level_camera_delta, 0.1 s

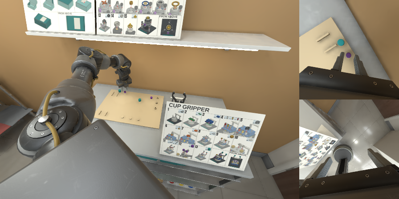R 538 262 66, 0 100 0, 72 0 -69, 110. L -214 589 736, -16 96 24, 83 0 56, 30. Base. Head 44 44. Camera 638, 0 70 72, 100 0 0

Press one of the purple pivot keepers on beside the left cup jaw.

R500500500 L501508500 B500500500
